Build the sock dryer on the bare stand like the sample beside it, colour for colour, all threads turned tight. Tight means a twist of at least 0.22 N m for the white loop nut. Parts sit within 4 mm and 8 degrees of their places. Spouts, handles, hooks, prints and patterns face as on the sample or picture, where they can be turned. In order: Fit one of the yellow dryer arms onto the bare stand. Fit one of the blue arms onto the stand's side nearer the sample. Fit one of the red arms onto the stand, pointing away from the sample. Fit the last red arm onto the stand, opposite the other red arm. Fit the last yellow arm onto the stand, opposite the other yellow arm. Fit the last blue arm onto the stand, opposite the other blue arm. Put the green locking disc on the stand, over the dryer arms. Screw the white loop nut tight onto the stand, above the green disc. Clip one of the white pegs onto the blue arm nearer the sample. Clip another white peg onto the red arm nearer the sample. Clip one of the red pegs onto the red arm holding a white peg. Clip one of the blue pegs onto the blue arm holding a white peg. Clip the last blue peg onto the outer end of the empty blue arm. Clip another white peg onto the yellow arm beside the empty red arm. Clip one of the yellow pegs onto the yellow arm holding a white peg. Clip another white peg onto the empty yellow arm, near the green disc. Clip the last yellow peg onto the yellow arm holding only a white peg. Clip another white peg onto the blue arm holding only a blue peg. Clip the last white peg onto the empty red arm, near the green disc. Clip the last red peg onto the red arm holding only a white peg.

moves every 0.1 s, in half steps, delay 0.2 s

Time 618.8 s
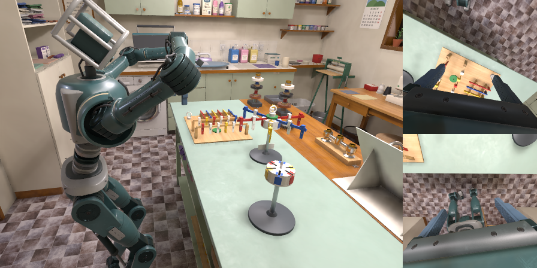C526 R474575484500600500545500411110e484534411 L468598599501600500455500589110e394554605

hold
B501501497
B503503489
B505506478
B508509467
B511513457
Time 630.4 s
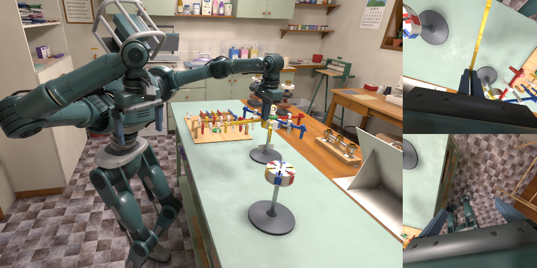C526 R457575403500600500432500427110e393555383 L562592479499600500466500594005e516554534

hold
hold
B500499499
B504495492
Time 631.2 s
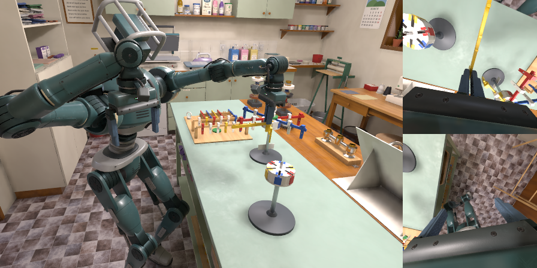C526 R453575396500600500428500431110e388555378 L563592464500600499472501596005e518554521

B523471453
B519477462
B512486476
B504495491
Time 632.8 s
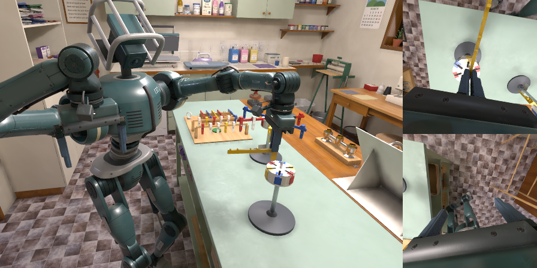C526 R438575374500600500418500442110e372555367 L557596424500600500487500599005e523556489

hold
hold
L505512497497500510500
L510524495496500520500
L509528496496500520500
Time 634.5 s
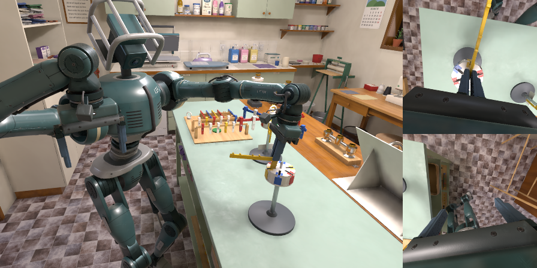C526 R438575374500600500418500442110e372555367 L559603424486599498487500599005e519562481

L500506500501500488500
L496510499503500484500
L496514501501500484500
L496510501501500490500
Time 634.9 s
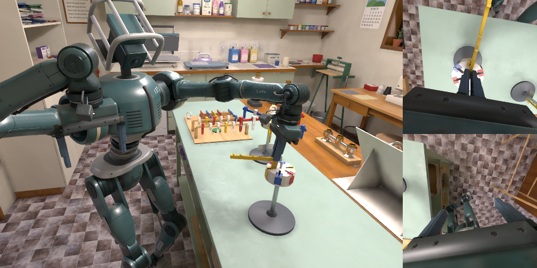C526 R438575374500600500418500442110e372555367 L559603424492600499487500599005e523561486

hold
L500500500
hold
hold
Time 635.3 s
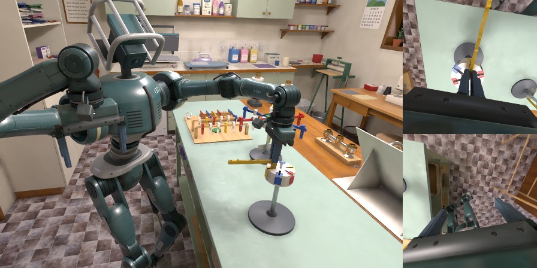C526 R438575374500600500418500442110e372555367 L558605424498600499487501599005e525561489

L498514499501500498500
L498528499501500496500
L498532499
L500526500
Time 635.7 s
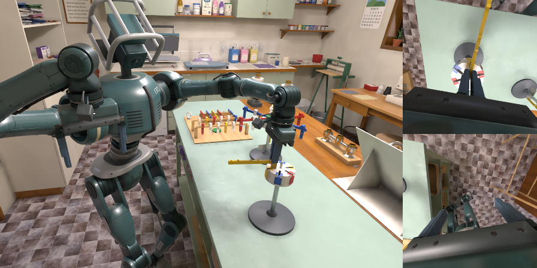C526 R438575374500600500418500442110e372555367 L558607424499600499487500599005e526562490

L500518500
L500512500
L500506500
hold
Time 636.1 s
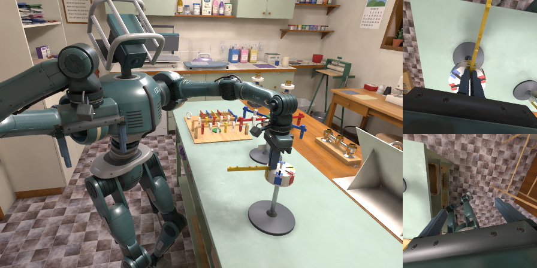C526 R438575374500600500418500442110e372555367 L558612423499600500487500599005e527564491

hold
L500504500500500500510
hold
hold
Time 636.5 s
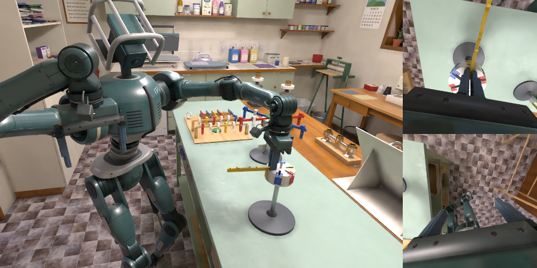C526 R438575374500600500418500442110e372555367 L558612423500600499487501599005e527564491

hold
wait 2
L499482504
L498460506
L499442510500498500500
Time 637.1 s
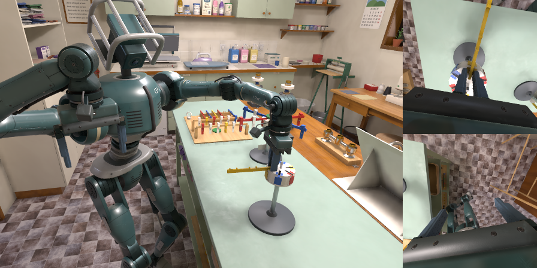C526 R438575374500600500418500442110e372555367 L558612423500600499487501599015e527563491

L500444523500496500507
L498462556500492500500
L495484588500488500500
L493498617500484500500
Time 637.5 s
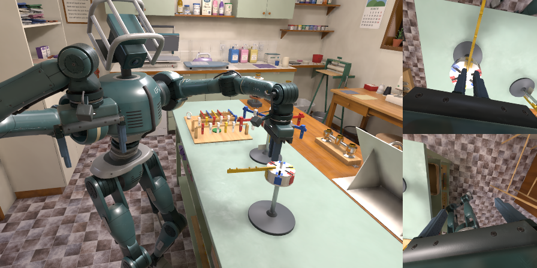C526 R438575374500600500418500442110e372555367 L558601427500600499485501599022e529558497

L491502631499480502500
L489504636501478502500
L489504636501478502500e506502637
L489506636502476501500e494506636
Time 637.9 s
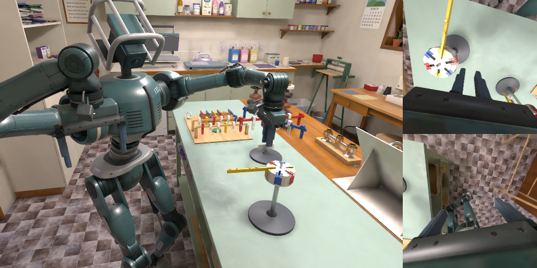C526 R439575374500600500418500442110e372555367 L557600451500600499473501596022e536557526

L487504636500474500500e483510630
L487504636501474502500
L485504635501474502500
L485504635501472502500
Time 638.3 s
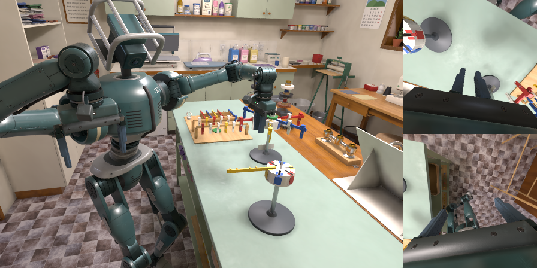C526 R438575374500600500418500442110e372555367 L554601483500600499455501589022e533559554

L483504635500470500500
L481504634500472500500
L480506634501472502500
L478504633501470502500
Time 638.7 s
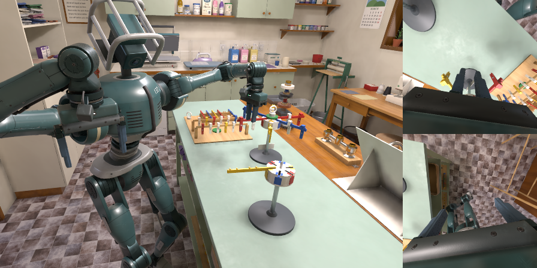C526 R438575374500600500418500442110e372555367 L551602508501600498439502580022e523568578

L477504629502470501500
L481504607502476501500
L485502585502482501500
L487500571501484502500
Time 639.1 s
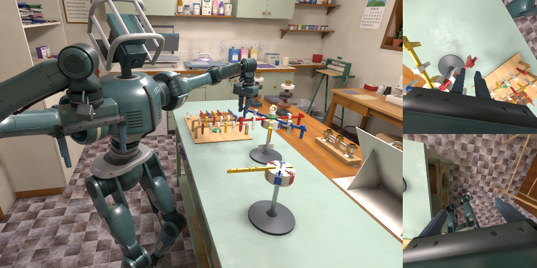C526 R438575374500600500418500442110e372555367 L547603535500600499424501565022e507578594

L484502577500482500500e442510535
L479502600500476500500e419498543
L470508623502472501500e395492546
L469522628500470500500e384482541
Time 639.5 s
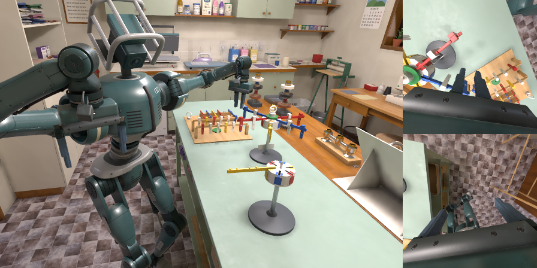C526 R439575374500600500418500442110e372555367 L544603552500600498416501555022e494581602

L468536624500472500500e377464528
L466548621500472500500e378442516
L465552619502472501500e394438504
L464552621502472501500e415462498
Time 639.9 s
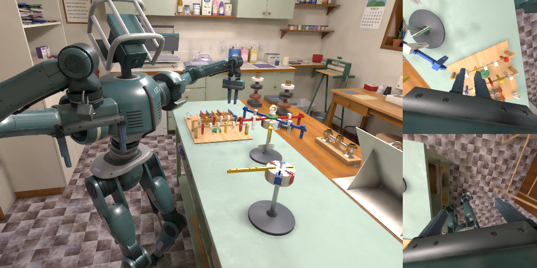C526 R439575374500600500418500442110e372555367 L537608578500600499407500536022e469574608

L463552618500474500500e432494497
L461554618500476500500e447512497
L461554618500476500500
L460552615502476501500
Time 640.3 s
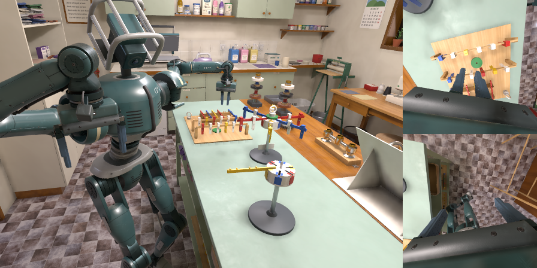C526 R438575374500600500418500442110e372555367 L529619603500600499401500517022e454570608

L460552615502476501500
L458552615502478499500e489524501
L458552615502478499500
L457554617502480501500
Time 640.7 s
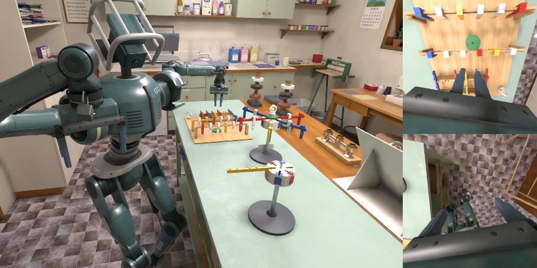C526 R438575374500600500418500442110e372555367 L521630628500600499400500500022e449573608

L459552613500482500500
L462548610500482500500
L464544600502484501500e546536505
L474534576502488501500
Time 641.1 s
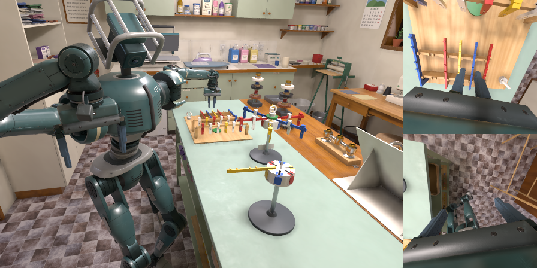C526 R439575374500600500418500442110e371555367 L511642653500600498401500485022e454578608

L483520549
L496508522502498499500
hold
L502500501
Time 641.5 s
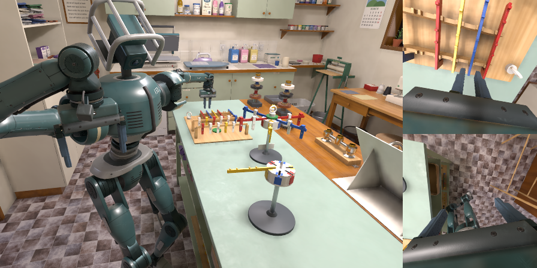C526 R438575374500600500418500442110e372555367 L506648667500600499403500478022e461583609

hold
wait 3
L502500499
hold
L502500501
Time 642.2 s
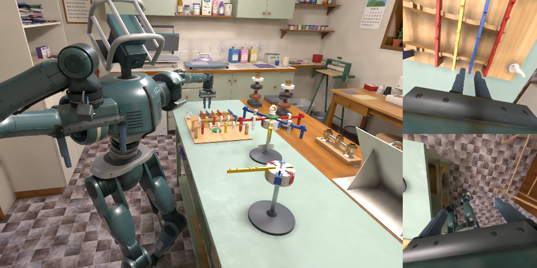C526 R438575374500600500418500442110e372555367 L506648667501600500403500478022e461583609

hold
hold
L498514499
L496528499
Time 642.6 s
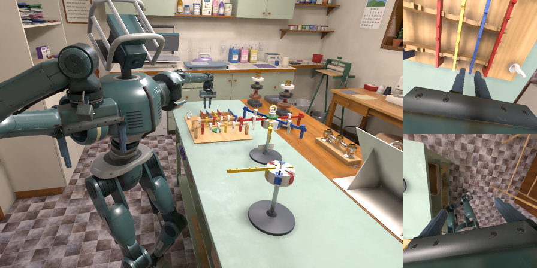C526 R438575374500600500418500442110e372555367 L506648667501600500403500478022e461583609

L496530499
L498520499
L498510501
hold
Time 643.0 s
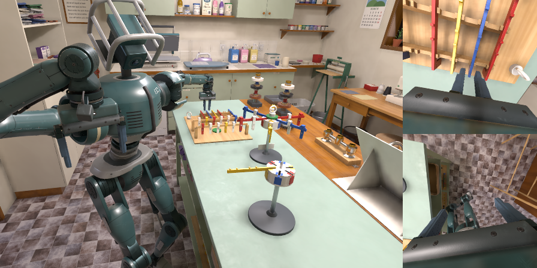C526 R438575374500600500418500442110e372555367 L506653667500600500403500478022e461586608

hold
L501500498500500500478
hold
L500500500
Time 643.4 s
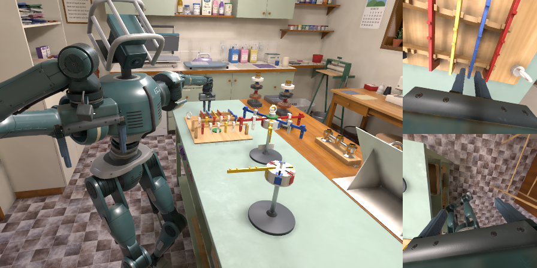C526 R438575374500600500418500442110e372555367 L506654667501600500403500478022e461586608

hold
hold
hold
hold
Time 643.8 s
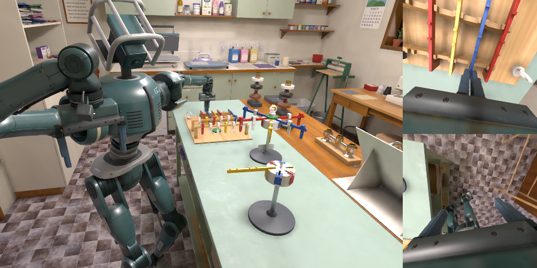C526 R438575374500600500418500442110e372555367 L506654667500600500403500478005e461586608

hold
R500496500e500494500 L500496500e502496501
R500484500e500482500 L500482500e502484501
R500466500e500466500 L500466500e500468500
R500452500e502456501 L500452500e500456500
R500448500e502452501 L500448500e500450500
R500450500e502454501 L500450500e500452500
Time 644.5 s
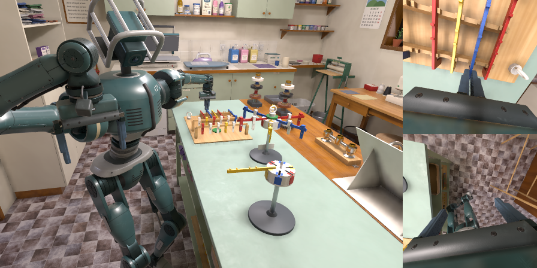C526 R438570374500600500418500442110e372549367 L506649667500600500403500478005e461580608

R500454500e500454500 L500454500e500456500
R500460500e498458499 L500460500e500458500
R500472500e496464499 L500472500e502464499
L500488500
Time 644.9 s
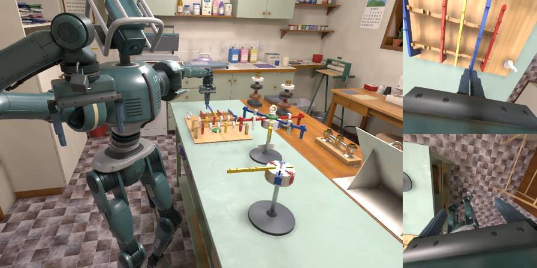C526 R439560374500600500418500442110e372539367 L506638667501600500403500478005e461570608

R500498500
hold
hold
hold
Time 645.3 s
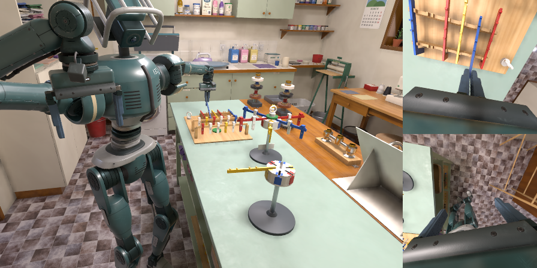C526 R438557374500600500418500442110e372537367 L506636667501600500403500478005e461568608

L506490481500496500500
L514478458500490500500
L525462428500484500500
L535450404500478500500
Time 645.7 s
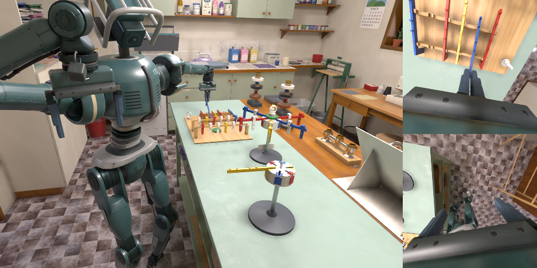C526 R439557374500600500418500442110e372537367 L507635664500600500403500476005e457566608

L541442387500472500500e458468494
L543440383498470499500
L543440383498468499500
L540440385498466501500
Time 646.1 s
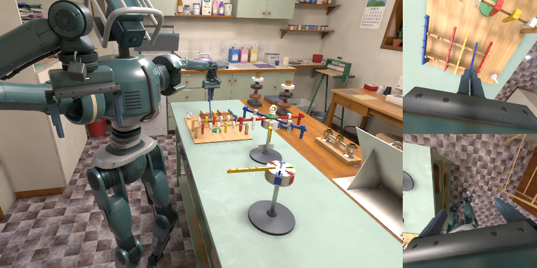C526 R438557374500600500418500442110e372537367 L514624644500600501408500460005e449558608

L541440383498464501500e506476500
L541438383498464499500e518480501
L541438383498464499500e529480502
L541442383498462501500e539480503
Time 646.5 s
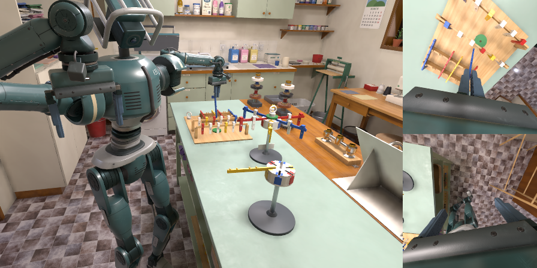C526 R438557374500600500418500442110e372537367 L522611620500600501421500439005e449552607

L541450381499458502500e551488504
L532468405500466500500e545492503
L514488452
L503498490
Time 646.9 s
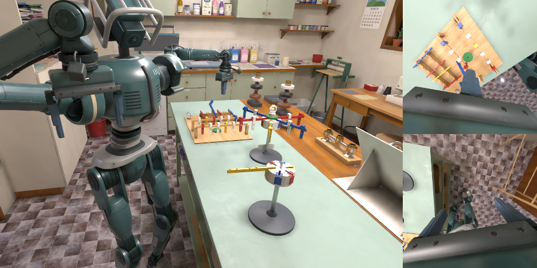C526 R438557374500600500418500442110e372537367 L531599595500600501441501419000e458549608

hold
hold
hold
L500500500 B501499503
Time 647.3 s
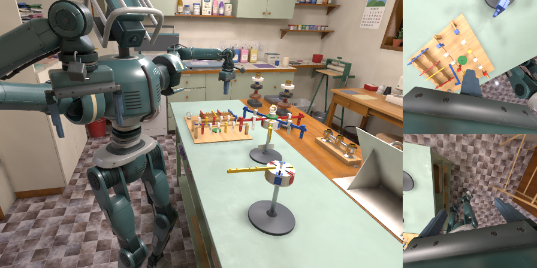C526 R438557374500600500418500442110e372537367 L531599592500600501444500417000e459549608

B504496515
B508491533
B512487550
B514485557
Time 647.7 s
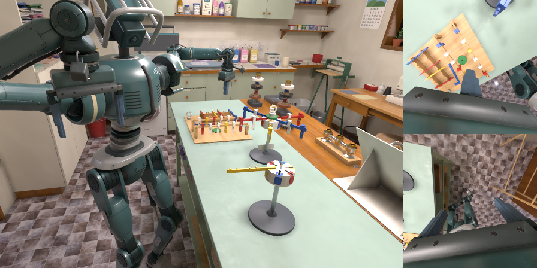C526 R442557374500600500420500440110e377537363 L529599594500600500446500416000e454549607

B514486554
B511489542
B506494523
hold
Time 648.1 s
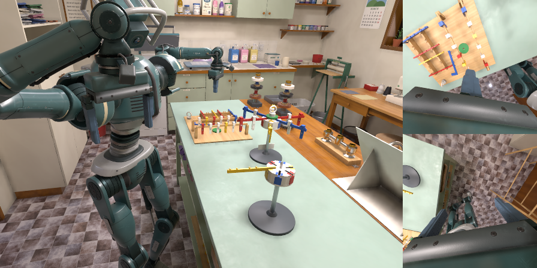C526 R462557370500600500430500428110e399537350 L513599601500600500460500408000e437549603

hold
hold
hold
hold
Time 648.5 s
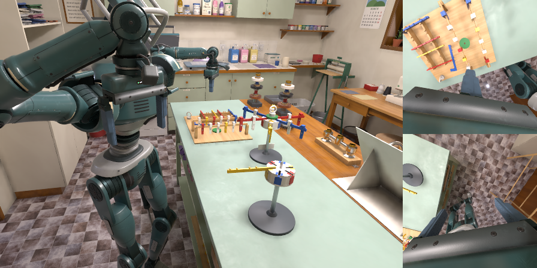C526 R465557370500600500432500427110e401537350 L510599603500600500462500407000e436549603

hold
L499502502
L495516509500498500500
L489536517500494500500
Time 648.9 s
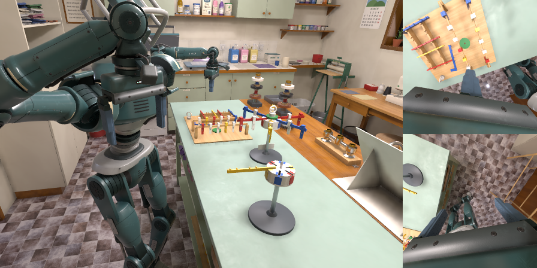C526 R465557370500600500432500427110e401537350 L511599603500600500462500407000e436549603

L478564531500488500500
L472586544500482500524e478516496
L468600553500476500500e480520496
L467606555501474498500e486524498
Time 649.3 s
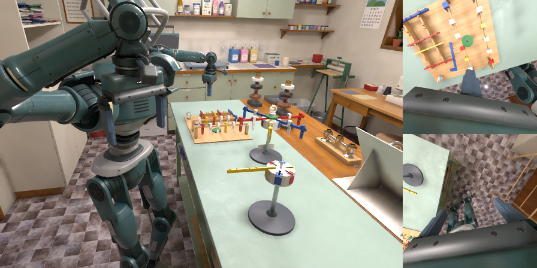C526 R465557370500600500432500427110e401537350 L507611609500600500470500405004e433550602

L463608556501474498500e490526499
L465606554501474498500e498528501
L465604554502476501500e501530502
L471594548502480501500e507532504
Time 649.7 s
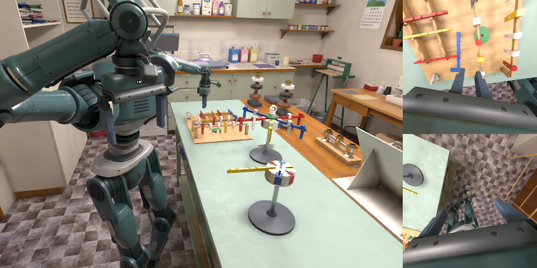C526 R465557370500600500432500427110e401537350 L499634621500600500489500401024e431556602

Re500498500 L479574536500486500500e510528503
L487550521500492500500e510520503
L493524510e504510501
hold
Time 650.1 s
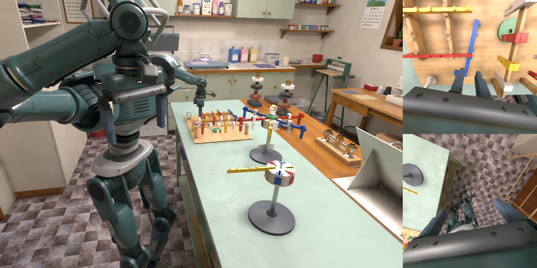C526 R465557370500600500432500427110e401537350 L495650628500600500499500400024e433562603

hold
hold
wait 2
L498528501
L495554503
